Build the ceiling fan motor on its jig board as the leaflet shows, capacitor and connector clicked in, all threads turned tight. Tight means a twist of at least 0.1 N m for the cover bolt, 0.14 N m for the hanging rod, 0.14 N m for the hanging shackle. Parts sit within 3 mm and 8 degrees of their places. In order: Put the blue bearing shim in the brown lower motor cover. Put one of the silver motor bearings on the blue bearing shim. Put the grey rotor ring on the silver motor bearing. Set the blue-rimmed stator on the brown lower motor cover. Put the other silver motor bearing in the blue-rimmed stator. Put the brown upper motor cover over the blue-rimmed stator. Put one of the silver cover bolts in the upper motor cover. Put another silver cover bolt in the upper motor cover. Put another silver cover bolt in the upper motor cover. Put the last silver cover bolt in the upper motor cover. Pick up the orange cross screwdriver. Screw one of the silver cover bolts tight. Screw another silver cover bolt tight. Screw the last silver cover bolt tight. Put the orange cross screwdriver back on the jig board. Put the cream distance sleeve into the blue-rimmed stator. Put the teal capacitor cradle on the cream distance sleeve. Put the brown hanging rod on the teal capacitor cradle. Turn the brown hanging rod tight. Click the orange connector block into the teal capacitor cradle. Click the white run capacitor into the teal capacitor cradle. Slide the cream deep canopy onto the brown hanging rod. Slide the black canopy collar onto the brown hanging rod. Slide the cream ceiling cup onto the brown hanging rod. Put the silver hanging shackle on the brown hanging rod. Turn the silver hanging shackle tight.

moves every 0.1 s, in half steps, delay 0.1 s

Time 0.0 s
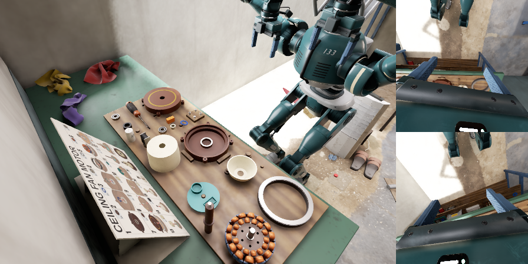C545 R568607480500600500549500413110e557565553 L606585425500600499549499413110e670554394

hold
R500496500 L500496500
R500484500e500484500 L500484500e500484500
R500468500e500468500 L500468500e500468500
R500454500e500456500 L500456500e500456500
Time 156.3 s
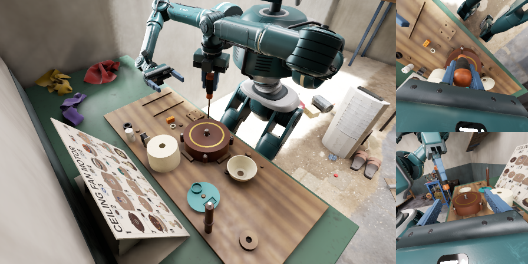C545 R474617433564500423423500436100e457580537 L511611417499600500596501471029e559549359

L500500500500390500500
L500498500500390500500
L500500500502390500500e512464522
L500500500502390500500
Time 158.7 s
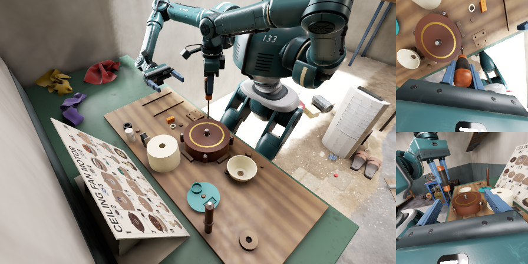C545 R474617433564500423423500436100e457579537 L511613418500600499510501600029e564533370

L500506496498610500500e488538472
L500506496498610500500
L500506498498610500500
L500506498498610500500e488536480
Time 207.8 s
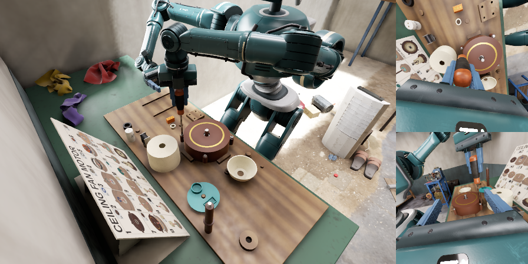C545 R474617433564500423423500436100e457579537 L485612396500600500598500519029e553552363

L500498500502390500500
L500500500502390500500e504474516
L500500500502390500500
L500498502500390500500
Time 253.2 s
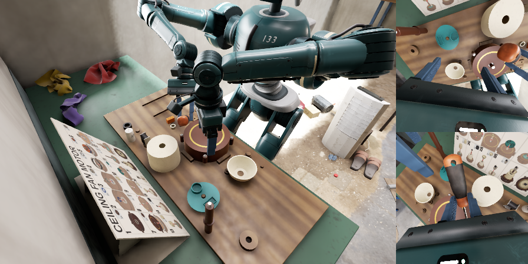C545 R488620384496579439400500506026e453562482 L505615354501600500483500599099e580547350

R450532552560550488500e520474466 L498600446500538502500
R454528552558548482500 L498598448498538502500
R452530554550552478500 L498596450498538500500
R446532556538558478500 L498592452498538500500
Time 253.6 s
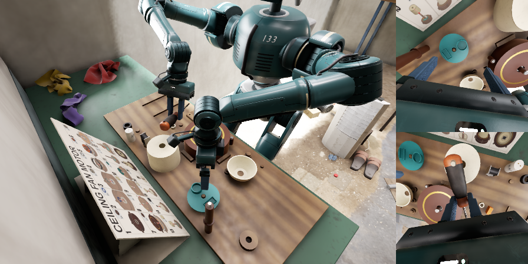C545 R478626395491597480409500541026e456557476 L505635343500600500511500599110e578558345

R438536558524566484500 L498576464500534500500
R432538561510572492500 L500552478500526500500
R428540563502576498500 L500528488498518502500
R426540563500576500500
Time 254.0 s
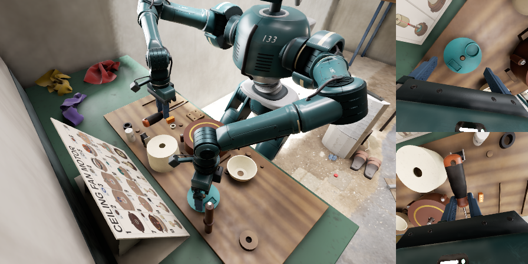C545 R465634408496600497439500580026e454561480 L504649337501600500533499595110e575569343

R426540563502578500500e488508550
R426540561502578500500
R428540561500576502500 L500500500
R430540559500576502500
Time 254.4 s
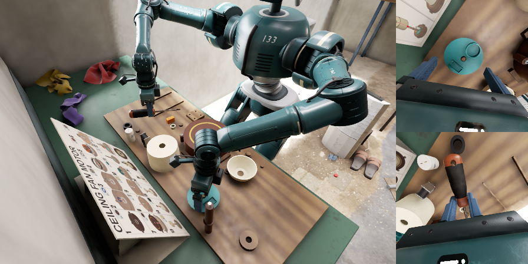C545 R449643421495600500492500600026e451563491 L504650336500600500534500594110e576569342

R436540556500576500500
R438540554502576500500e490534536
R442538548500578500500
R450536542500576500500
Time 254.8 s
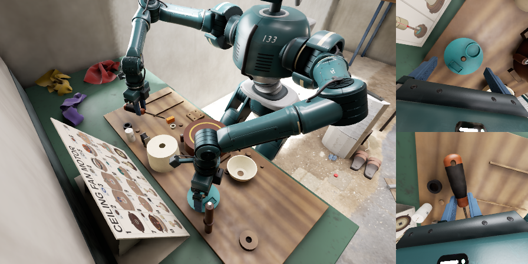C545 R436651433495600503546499589026e449569500 L504650337500600500534500594110e576569342

R466532530500562500500
R482530516500544500500
R492526506500524500500
R498520500
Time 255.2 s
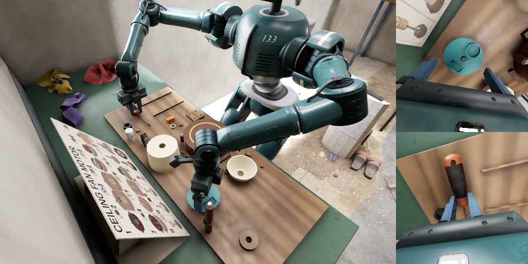C545 R430658438497600504577500564026e448573503 L504650337500600500534500594110e575569342

R500512500
R500510500500500500500
hold
hold
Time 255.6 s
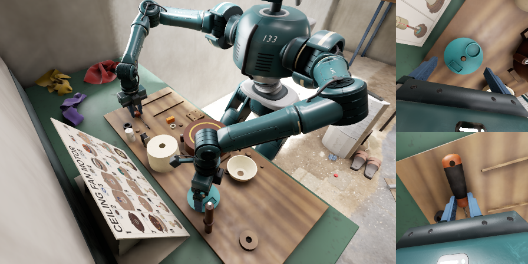C545 R430659438496600505578500562026e448574502 L504650337500600500534500594110e575569342

R500502500
hold
hold
hold
R500500500500500500500
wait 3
R500500500500500500514
hold
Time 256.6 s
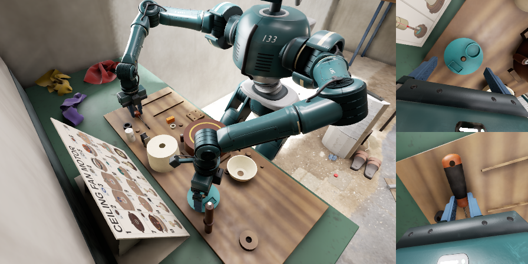C545 R430659438496600505579500562026e448574502 L504650337500600500534500594110e575569342

hold
hold
hold
R500488500500498500500
R502468500500496498495
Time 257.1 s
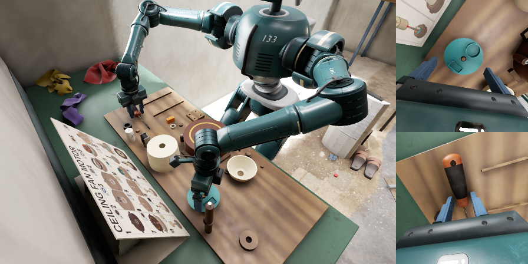C545 R430659438496600505579500562040e448574502 L504650337500600500534500594110e575569342

R522456490498488498500
R554456476498476498500
R580464461498468498500
R592472455498468498500
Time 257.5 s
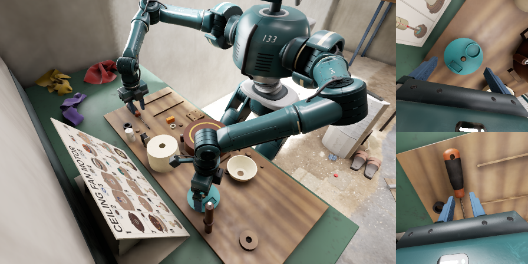C545 R435652436497600504573500569035e448571503 L504650337500600500534500594110e575569342

R598482453498468498500
R598488453498468498500e506482452
R598496453498468496500
R596506455500468496500
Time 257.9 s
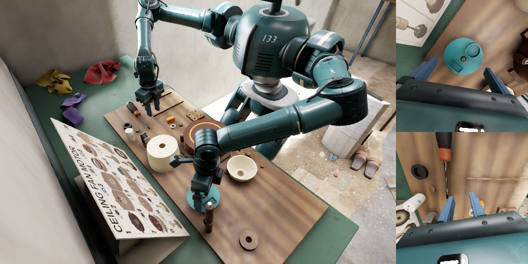C545 R454647426498600501555500584035e449567496 L504650337500600500534500594110e575569342

R580520463500472496500
R556532474498476498500
R528528488498486498500
hold
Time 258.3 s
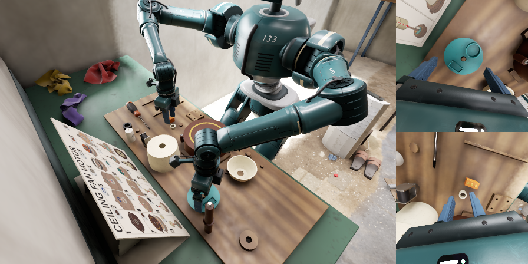C545 R471651418499600501536500593035e451568485 L504650336500600500534500594110e575569342

hold
hold
R500500500
hold
R500504500500498500500
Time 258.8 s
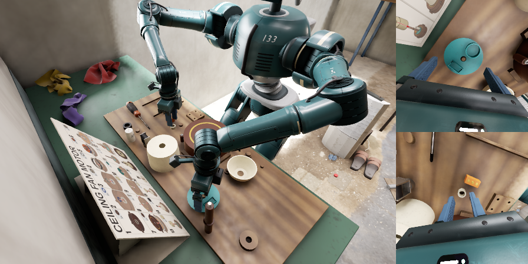C545 R472653418500600500534500594035e451569484 L504650337500600500534500594110e575569342

R500522498
R500536498
R500534500
R500522502
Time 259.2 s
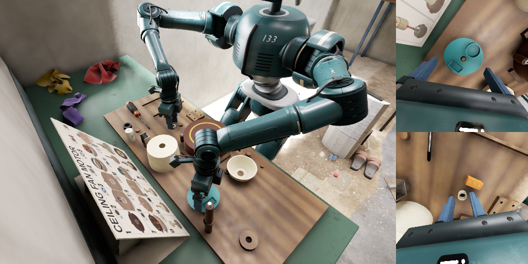C545 R472657418500600501533499594035e450571483 L504650337500600500534500594110e575569342

R500510500
hold
hold
R500500500500500500482
hold
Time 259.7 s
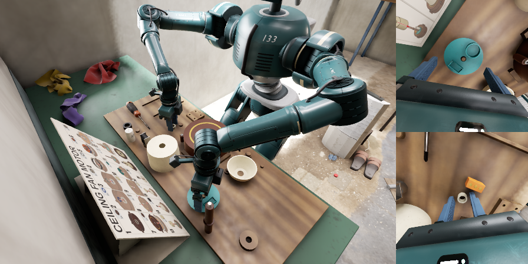C545 R472659418500600500533500594035e450573482 L504650337500600500534500594110e575569342

hold
hold
hold
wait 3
R502474498
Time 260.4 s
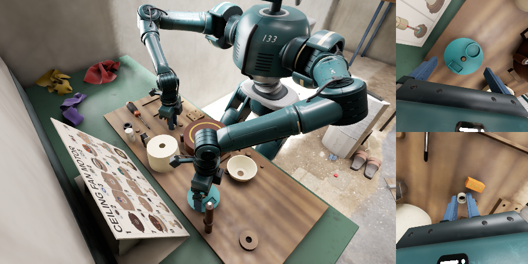C545 R472659418500600500533500594021e450573482 L504650337500600500534500594110e575569342

R508444494
R526422484e512454494
R546414472
R564422458
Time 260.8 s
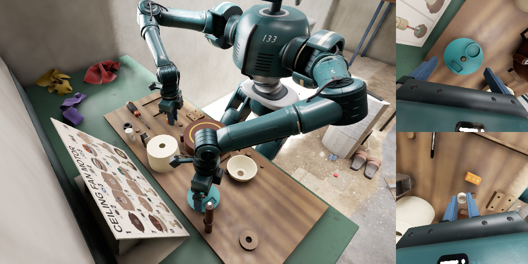C545 R474650416500600500534500594021e451567482 L504650337500600500534500594110e575569342

R576436449
R586452443
R588466441
R592478437
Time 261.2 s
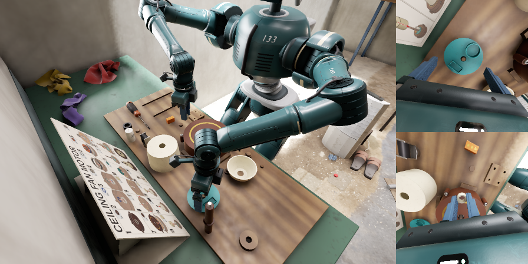C545 R489636406500600501534500594021e457560471 L504650337500600500534500594110e575569342

R588490441
R568508455
R542524472
R516522488
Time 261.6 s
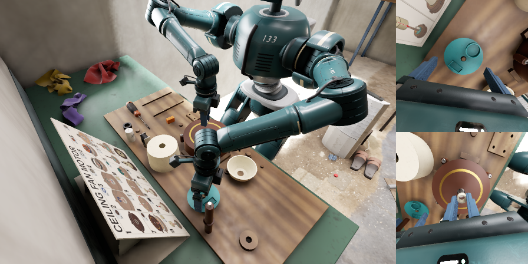C545 R507633394500600501534499594021e467559455 L504650336500600500534500594110e575569342

hold
R500500500
hold
R498500500
R492504502
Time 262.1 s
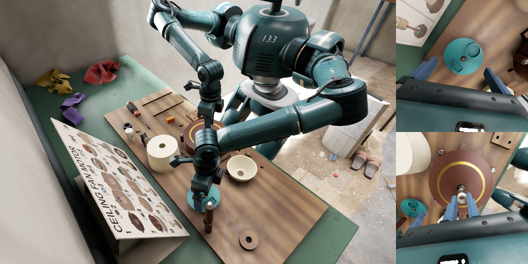C545 R509636393500600500534500594021e468560453 L504650337500600500534500594110e575569342

R486508502
R490512502
R496512500
R500512500
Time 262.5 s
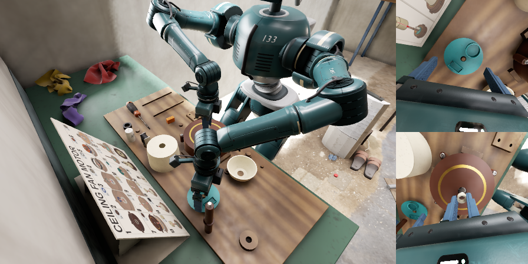C545 R507638393500600500534500594021e467561454 L504650337500600500534500594110e575569342

R500514500
R500528500
R500540500
R500534500
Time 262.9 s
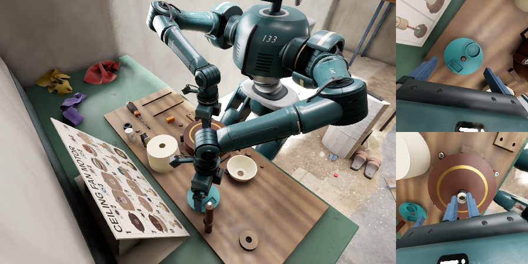C545 R507641393500600500533500594021e467563453 L504650337500600500534500594110e575569342

R500518500
R500506500
hold
hold
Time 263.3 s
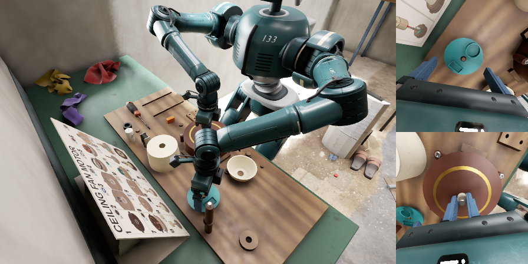C545 R507646393500600500533500594021e467565452 L504650337500600500534500594110e575569342

R500500500500500500510
R500500500500500500509
hold
hold
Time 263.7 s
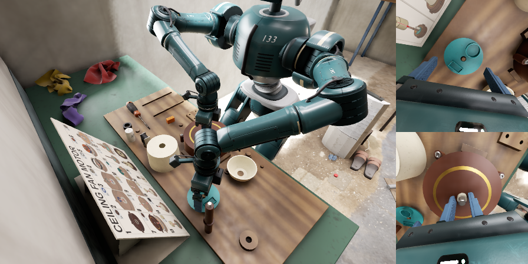C545 R507646393500600500533500594030e467565452 L504650337500600500534500594110e575569342

hold
L496506504500500498500
L492514508502500496500
L494520508
L498520504
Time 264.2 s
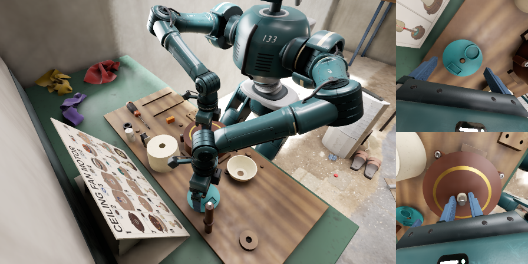C545 R507646393500600500533500594030e467565452 L503652338501600500534499594110e574570343

L500516500
L500514498
L500516498
L500520500
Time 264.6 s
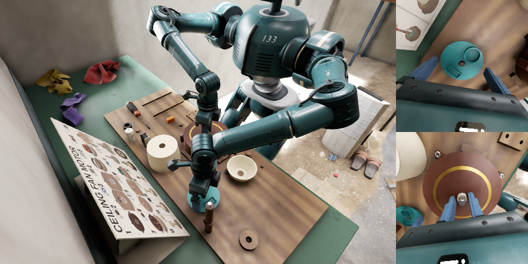C545 R507646393500600500533500594030e467565452 L503655338501600501534499594110e573572343

L500522500
L500518500
L500510500
hold
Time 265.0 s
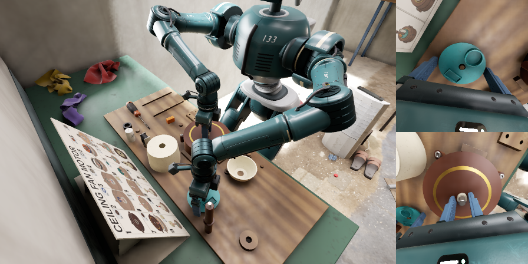C545 R507646393500600500533500594030e467565452 L503659338501600501534499594110e572574343

hold
L500500500500500500489
hold
hold
hold
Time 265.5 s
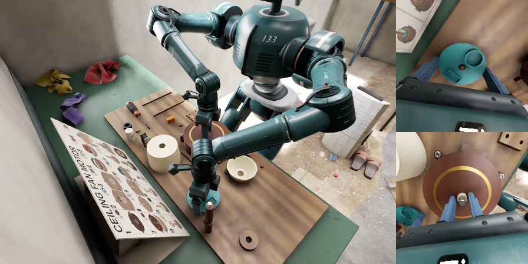C545 R507646393500600500533500594030e467565452 L503659338501600501534499594103e572575343

hold
L500500500500500500495
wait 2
R500476500
R498452500500496500500
R488444506498472496500
R478456516498446492500
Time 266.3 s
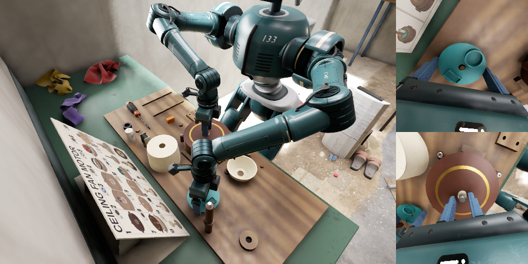C545 R507641393500600500533500595030e467563453 L503659338501600501534499594103e572575343

R464474526500432488500
R454486530500428488518 L500496502
R446496534502426488500 L500474502
R442500540502424490500e470516546 L500446508
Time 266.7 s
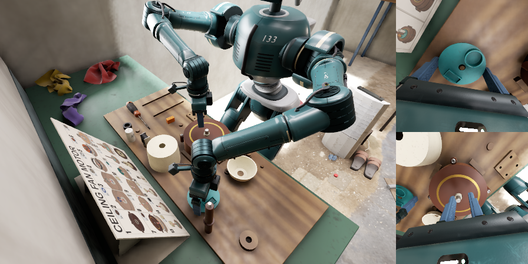C545 R500635398507600501489500599032e460564462 L503659338501600501534499594103e572574343

R440504542504426490500e474518542 L502424530
R436506542506426490500e478518538 L504418554
R434510542506426492500e482522530 L505426578500500500500
R434512544508426494500 L507442596
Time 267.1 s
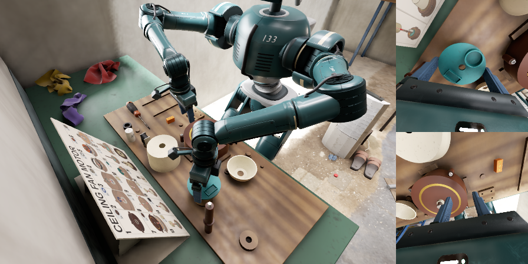C545 R488635406512599509440500580048e455569471 L504646343501600500534499594103e575566343

R434514544508426494500 L509460608
R432516545510424494500 L507470612502500500500e490462518
R430516545510424496500 L507480612
R432516543510426498500 L507488612
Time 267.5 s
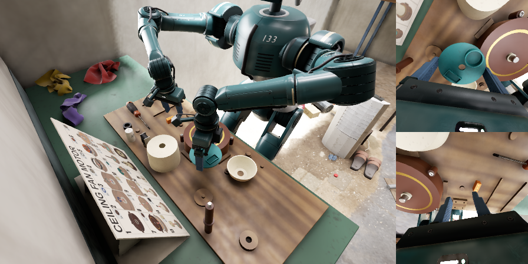C545 R474638416509597521407500538048e452573476 L506636365501600500534500594103e575558346

R434518540512428500500 L509496612
R436520538512426502500 L509504608
R442520532510426504500 L507518580
R450520526510432504500e496496518 L502528548502500502500
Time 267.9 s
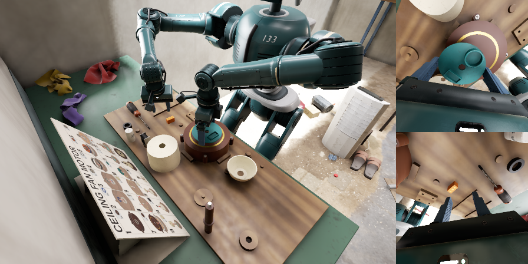C545 R460642424496595531401500485048e450574480 L508635388501600500534500594103e568553352

R464516518508444504500e498496510 L500522522
R478510510506458502500e500494504
R492506504502476502500e500498502
hold
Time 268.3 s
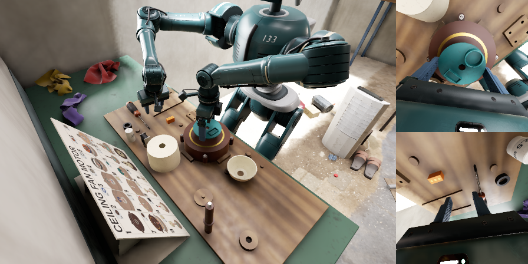C545 R452645429481593531415500447048e450574483 L508639394500600501534499594103e565554353

R500500500500500500500
R500500500
L500500500500498500500
L500504500498490498500
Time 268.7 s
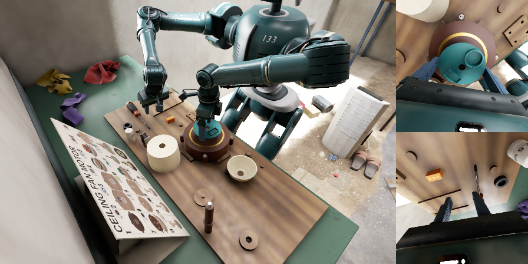C545 R451645429479593531417500444048e450574483 L508639394500600501534499594103e565554353

L498506502498484496500
L498508502498488498500
L500508500
L500510500
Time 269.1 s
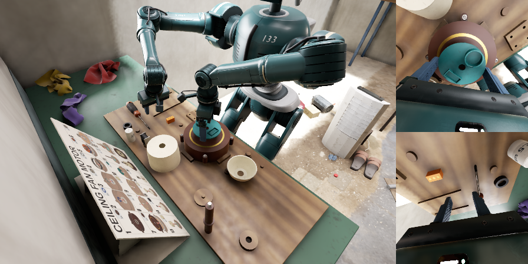C545 R451645429479593531417500444048e450574483 L508640394502600500526500596103e563554354

L500512500e494500504
L500516500
L500518500
L500516500
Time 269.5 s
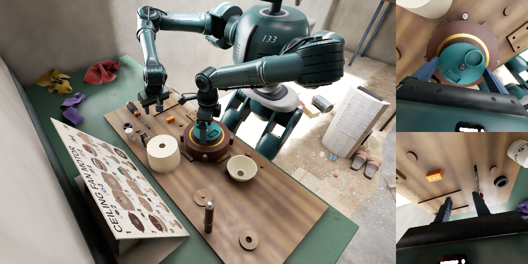C545 R451645429479593531417500444048e450574483 L508642394502600499526500597103e562554354

L500512500
L500506500
hold
hold
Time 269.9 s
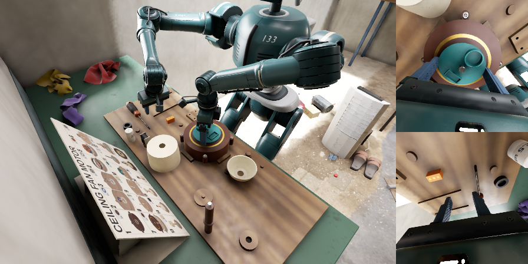C545 R451645429479593531417500444048e450574483 L508645394502600499526500597103e561555354

L500500500500500500510
hold
hold
hold
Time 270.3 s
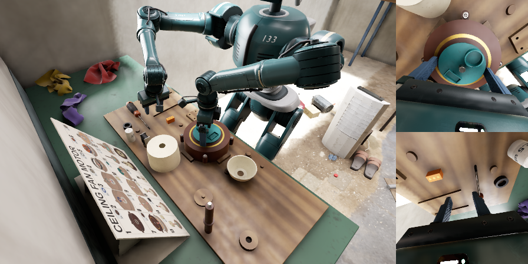C545 R451645429479593531417500444048e450574483 L508645394502600499526500597110e561555354

L500486498
L500464492
L500444472
L500438440500502500500
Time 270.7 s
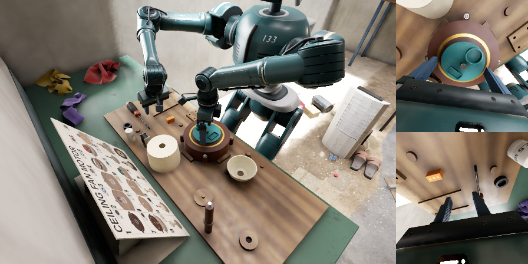C545 R451645429479593531417500444048e450574483 L508640393502600499526500597110e563554354

L499440414502504500460
L501448402500504500460
L501456398500502500460
L501460396500502500460e540500486
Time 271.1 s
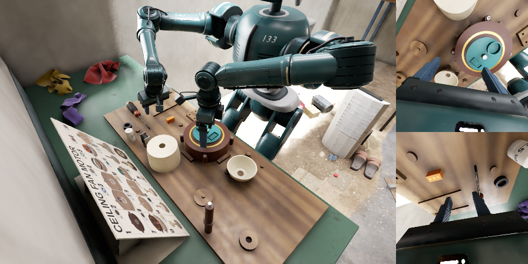C545 R451645429479593531417500444048e450574483 L508628375501600500528500596094e574552349

L501464396500502500460
L499466394498502500460
L501470394498502500464
L501472394
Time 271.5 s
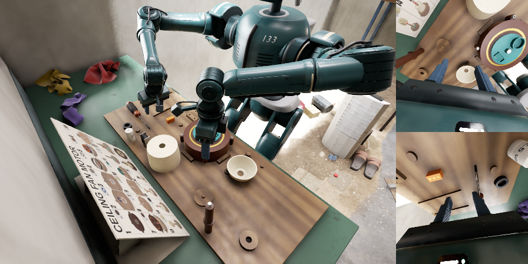C545 R451645429479593531417500444048e450574483 L507621354501600500530499595058e581553346

L501474390500502500500
L501480392500504500500
L501486392
L499490390498504500500
